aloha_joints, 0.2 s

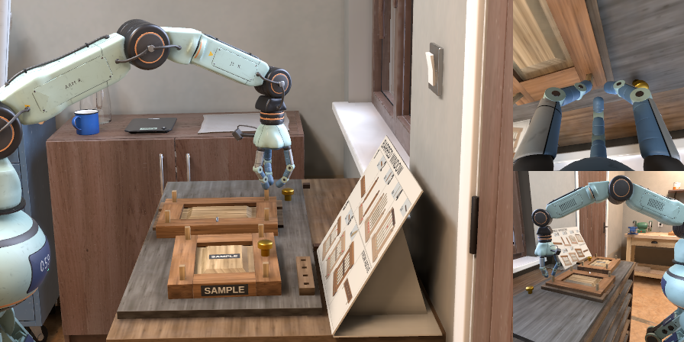R joints -27 53 55 -4 66 -15, 567 297 92, -2 -1 -100, 73 69 -2, 21, tips 0 -20 149, 16 9 147, -15 9 147. Torso joints 265. Base. Camera 533 -1755 672, 0 97 -26, 100 0 -2
[-0.470, 0.930, 0.959, -0.073, 1.146, -0.258, 0.15, 0.000, -0.020, 0.149, 0.016, 0.009, 0.147, -0.015, 0.009, 0.147, 0.265, 0.000, 0.000, 0.000]

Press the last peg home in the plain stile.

[-0.470, 0.887, 1.002, -0.069, 1.117, -0.260, 0.14, 0.000, -0.018, 0.149, 0.016, 0.009, 0.147, -0.015, 0.009, 0.147, 0.265, 0.000, 0.000, 0.000]
